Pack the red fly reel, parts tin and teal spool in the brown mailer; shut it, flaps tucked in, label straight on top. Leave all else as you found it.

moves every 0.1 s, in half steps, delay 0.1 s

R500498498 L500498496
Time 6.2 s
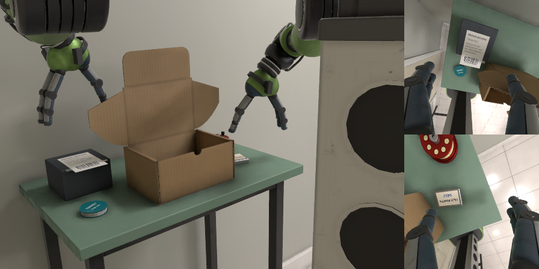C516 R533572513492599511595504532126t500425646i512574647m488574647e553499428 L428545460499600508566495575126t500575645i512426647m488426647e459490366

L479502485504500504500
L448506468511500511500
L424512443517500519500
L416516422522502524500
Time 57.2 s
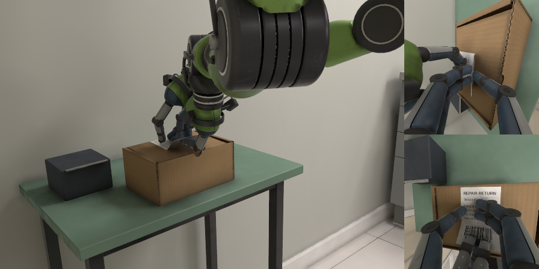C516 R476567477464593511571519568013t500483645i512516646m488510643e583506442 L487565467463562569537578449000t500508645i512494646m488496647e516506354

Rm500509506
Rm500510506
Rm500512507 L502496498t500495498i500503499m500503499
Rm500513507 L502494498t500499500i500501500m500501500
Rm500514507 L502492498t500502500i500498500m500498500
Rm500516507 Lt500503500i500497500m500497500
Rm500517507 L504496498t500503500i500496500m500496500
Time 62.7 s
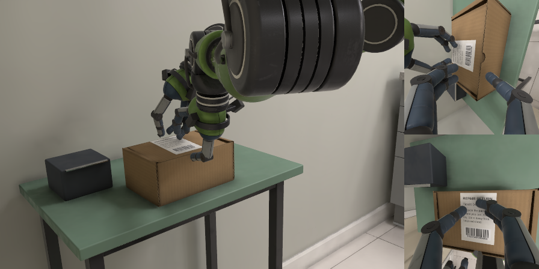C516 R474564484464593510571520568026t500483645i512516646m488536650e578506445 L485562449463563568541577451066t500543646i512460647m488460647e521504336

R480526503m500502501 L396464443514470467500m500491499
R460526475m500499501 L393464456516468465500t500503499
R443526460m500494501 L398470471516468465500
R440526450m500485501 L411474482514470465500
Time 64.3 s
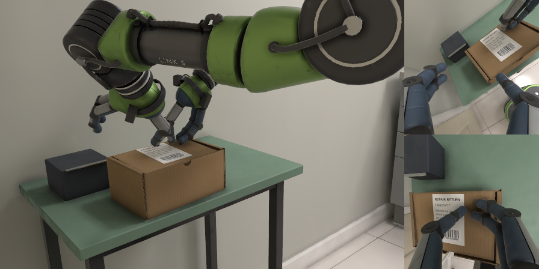C516 R479567473458590512567522571013t500483645i512516646m488509644e589506438 L462549426468567567592537507090t500554645i512447647m488447646e537503342

R479504437512490521500m500510503
R516506441512490521500m500508503
R550508464512490521500m500507503
R568510497512490521500m500506503
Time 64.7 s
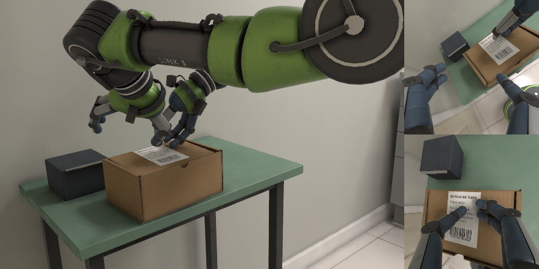C516 R476566464447583516560524576016t500483645i512516646m488516645e596506435 L462549426468567567593537507090t500554645i512447647m488447646e537503342

R576508527512490521500m500507504
R573506539514490521500m500509504
R552506532m500511505
Rm500512505
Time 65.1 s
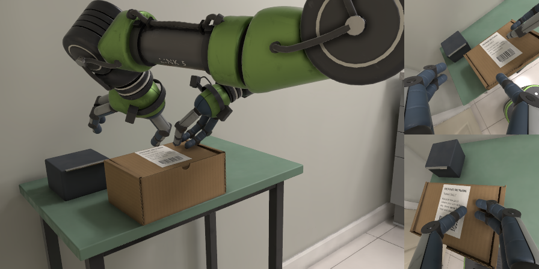C516 R488566468436575518552525582014t500483645i512516646m488512645e604505429 L462549426468567567593537507090t500554645i512447647m488447646e537503342

Rm500513505
Rm500515505
R502506502500500500500m500516505
Rm500517505 L502500500
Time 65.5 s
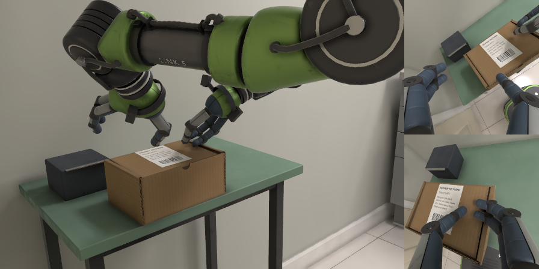C516 R489566469434573519551525582013t500483645i512516646m488511645e604504428 L462549426468567567593537507090t500554645i512447647m488447646e537503342

Rm500518505
Rm500519504
Rm500520504 L498504500500508504500t500491500i500508500m500509500
Rm500521504 L490510501499520514500t500487500i500511500m500512500
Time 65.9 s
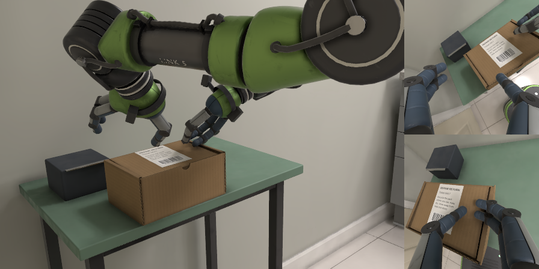C516 R489566469434573518551525582014t500483645i512516646m488512645e604504428 L462549426468567567592538506088t500553645i512448647m488448646e537503343

Rm500521505 L484516503498530522500t500487500i500511500m500512500
Rm500521505 L480520503496536528500t500488500i500511500m500512500
Rm500521505 L480520503496538528500t500488500i500512500m500512500
L480520503496538528500t500488500i500512500m500512500
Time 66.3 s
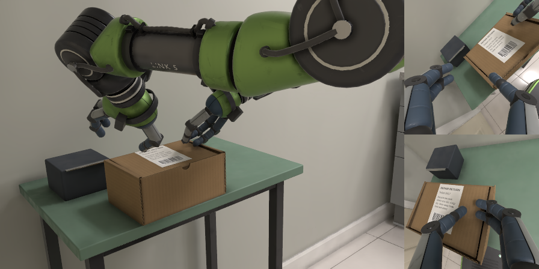C516 R489566469434573518551525582015t500483645i512516646m488514645e604504428 L459552426472563572585551489058t500537645i512462647m488463647e534504345

Rm500522505 L480520503496538528500t500495500i500511500m500506500
L480518501496540530500t500495500i500506500m500505500
Rm500523505 L480520501496540530500t500499500i500501500m500501500
L478518502496540528500t500493499i500504499m500505499
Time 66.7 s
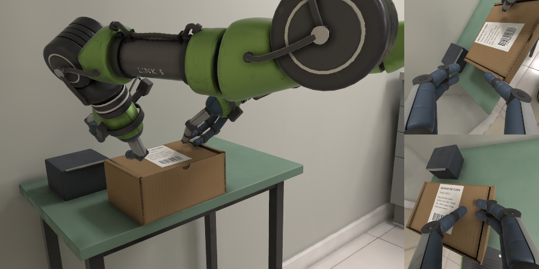C516 R489566469434573518551525582015t500483645i512516646m488514646e604504428 L456556427479560577570564469042t500530645i512471647m488471647e530505348

Rm500523505 L480520503496538528500t500498500i500502500m500502500
Rm500524505 L482522505496538528500t500494499i500506499m500504499
L484524507496538528500t500501500i500501500m500500501
Rm500524506 L489526509496540528500
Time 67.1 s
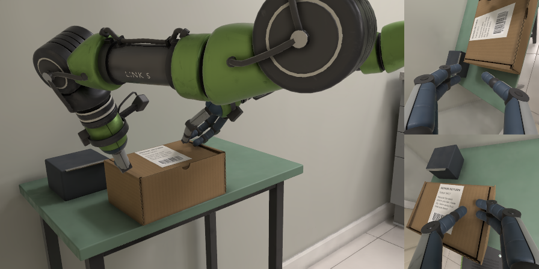C516 R489566469434573518551525582015t500483645i512516646m488515646e604504428 L453559427487559580550573454034t500525645i512475646m488474646e526505350

Rm500524506 L491526511496540528500t500503501
L497530514496540528500
R502502504m500525505 L499532516496540528500i500499500
R502488504 L501532520496540528500
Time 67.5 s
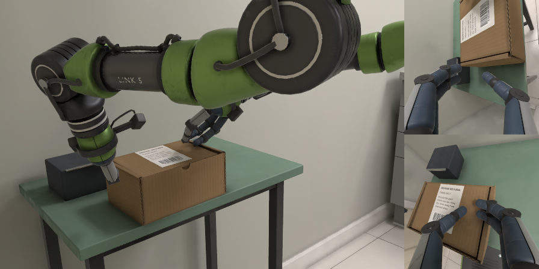C516 R490566469434573518551525582016t500483645i512516646m488515646e604504428 L452564429495559581528578444038t500528646i512474646m488472647e524506351

R498476506500500498500 L504534522496540526500
R495466510498502496500m500519503 L506534522496540526500
R489468515495504492500m500509501 L510532521498532522500
R483476519493506490500m500492499 L517530519499520514500
